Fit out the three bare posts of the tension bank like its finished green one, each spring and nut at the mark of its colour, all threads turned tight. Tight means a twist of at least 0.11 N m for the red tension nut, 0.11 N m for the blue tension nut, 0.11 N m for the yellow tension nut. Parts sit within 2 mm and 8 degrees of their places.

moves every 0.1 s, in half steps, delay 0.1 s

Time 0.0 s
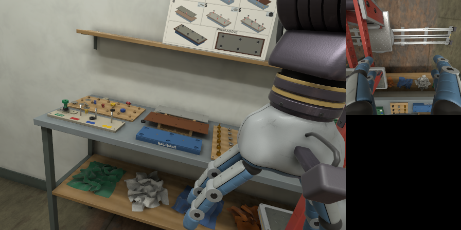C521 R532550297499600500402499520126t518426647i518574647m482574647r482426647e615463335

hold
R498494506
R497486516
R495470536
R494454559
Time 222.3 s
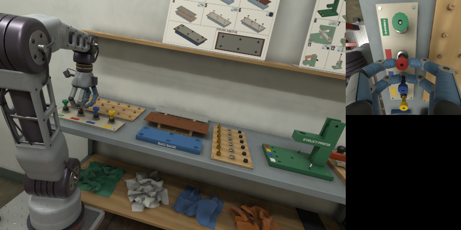C521 R419584453500600500522500598025t518477632i518518631m482512629r482488629e423517358

R453502514i500502500m500502500
R458502480t500500499i500504500m500505500r500496500
R472500455t500499499m500504500r500495500
R497500457i500502500r500495501
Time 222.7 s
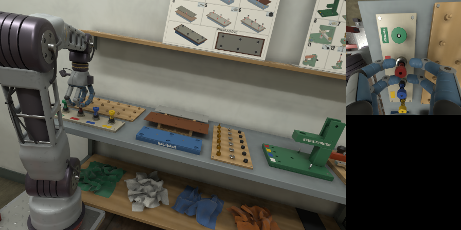C521 R414584451500600501521499598027t518478631i518521631m482520630r482483629e426517357

R538502474r500498500
R544502506m500492498r500499500
R531500539m500497499
R499502548i500497499
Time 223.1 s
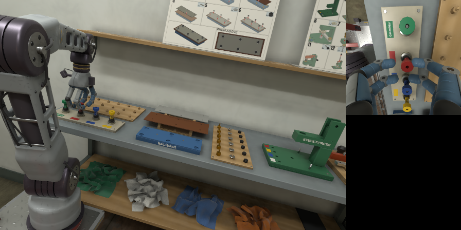C521 R420584450500600500522500598029t518478630i518523632m482517629r482482629e424518354

R463500536m500503500r500498500
R450502505t500505499
R460500468r500499501
R477500453r500498502
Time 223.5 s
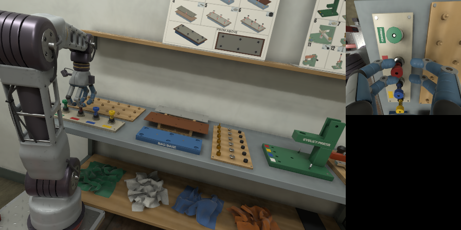C521 R416584453501600500521500598027t518478630i518521631m482519629r482481628e425516361

R518500457r500500501
R544502481
R547502517m500494499
R526502542m500498500
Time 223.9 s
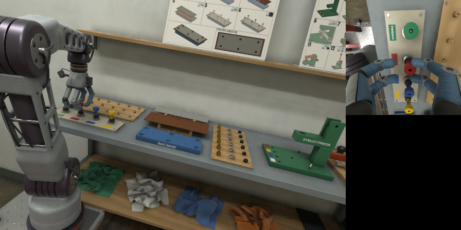C521 R419584449500600501521499598029t518478630i518523631m482520629r482480630e424518355

R489502549i500497499
R459500529i500499500
R451500495t500505499
R466498462
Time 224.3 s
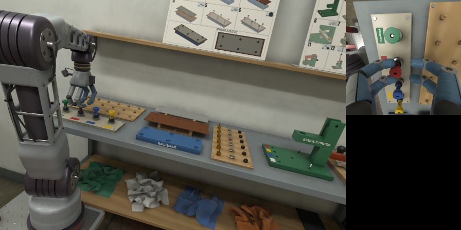C521 R416584455501600500521500598027t518478631i518521631m482520630r482478631e424516361

R495500450
R531500464
R551502491t500499500m500495499
R542502526m500496499
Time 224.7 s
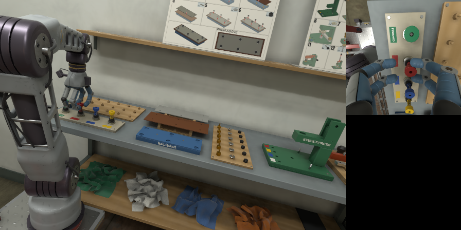C521 R418584448500600501521499598028t518479631i518523632m482521630r482480630e425518354

R516502547i500498499m500499500
R480500544i500498499
R453500521t500503499
R454502487t500506499
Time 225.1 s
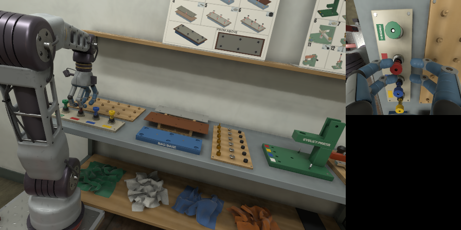C521 R416584455501600500521500598028t519477631i518521631m482520630r482479631e425516361

R472500457t500502500r500501500
R505500453
R540500467
R549502499
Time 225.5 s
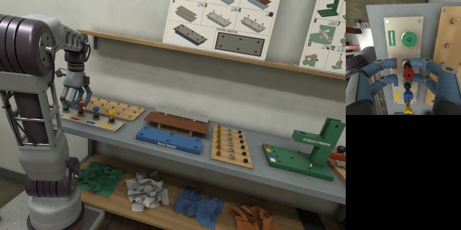C521 R415584448500600501521499598026t519479631i518521631m482525632r482479631e427518355

R537500535
R508502547
R470502541
R453500514
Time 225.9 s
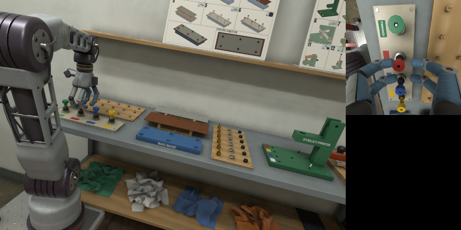C521 R419584453500600500522500598031t519474632i518521631m482521630r482479631e423517359

R457500478t500505498
R478500457t500501499
R515502452
R542500474m500499500
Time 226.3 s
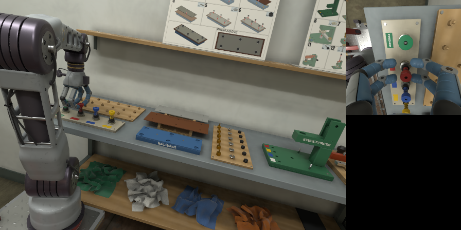C521 R414585449501600501521499598025t519479630i518521631m482525631r482479631e426518355

R550500508m500495499
R531500539
R499502550m500499500
R466500535
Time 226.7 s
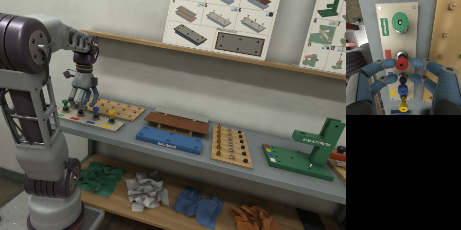C521 R420585452500600500522500598029t519477631i518522631m482521631r482479631e423517357

R450502505t500505499
R461500471
R486500451
R522500457
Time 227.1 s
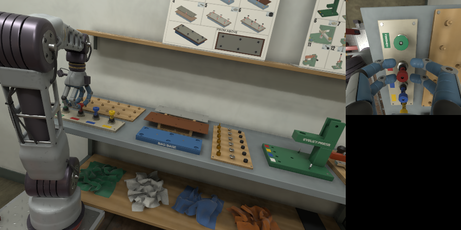C521 R413585451501600501521499598026t519479630i518521631m482521631r482478631e426517359

R548500482
R545502517m500494498
R526502544m500498499
R491502548
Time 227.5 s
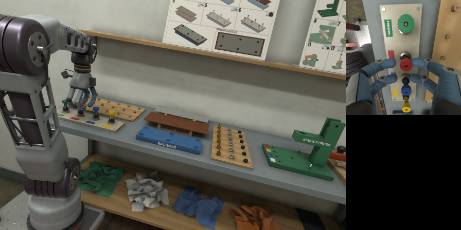C521 R420585450500600500522500598027t519479630i518523631m482521631r482479631e424518355

R457500530m500501500
R452500499
R466500462
R496500453
